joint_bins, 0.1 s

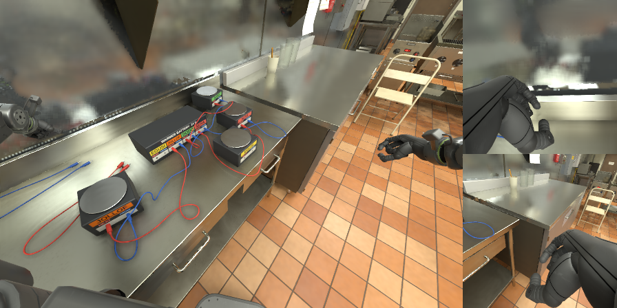R joints 116 80 -119 103 85 -36 57, 560 -357 209, 20 51 -84, 94 -34 2, 10, tips 14 24 91, 14 56 92, 5 37 62, -8 34 55, -18 33 50. L joints 87 78 -92 48 78 -43 71, 517 749 176, 53 -13 -84, -13 -99 6, 10, tips 14 -24 90, 14 -55 91, 5 -36 62, -8 -34 55, -18 -33 50. Torso joints 790. Base. Head 10 45. Camera 133 15 563, 70 12 -71, 17 -98 0

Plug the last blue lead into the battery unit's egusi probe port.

128 128 128 128 128 128 128 32 128 128 128 128 128 128 128 128 128 128 128 128 128 128 128 118 122 122 124 124 130 147 31 128 128 128 128 128 128 128 128 128 128 128 128 128 128 128 128 128 128 128 128 128
